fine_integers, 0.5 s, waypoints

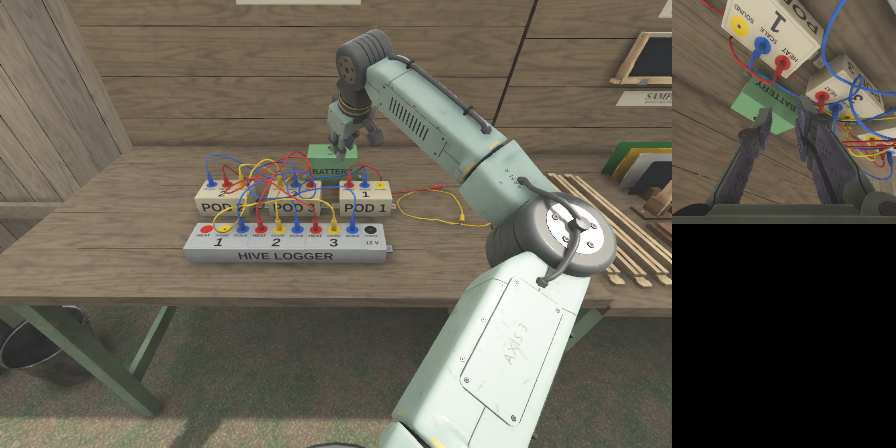R 889 -19 194, 53 10 -84, -57 78 -26, 26. Base. Head 0 40. Camera 241 1 502, 77 0 -64, 0 -100 0
88872,-1922,19439,-8818,24191,-1205,2590,0,0,0,-4,6996

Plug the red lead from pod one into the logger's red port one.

88900,-1977,19405,-8817,24193,-1196,2591,1396,-4080,-19,-7,6997
